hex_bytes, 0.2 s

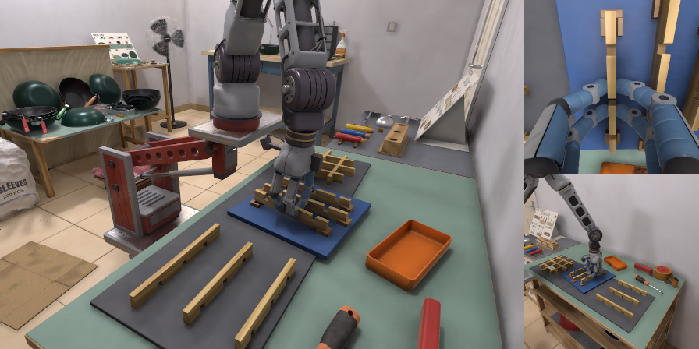R 73 354 589, -5 100 4, 58 0 81, 4, tips 19 -9 146, 18 11 146, -18 10 146, -18 -10 146. Base. Camera 406, 2 43 90, 100 -4 0

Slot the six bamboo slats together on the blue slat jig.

7F07FD8327F67A8800FFF800800800800800800800800800800800800800800800
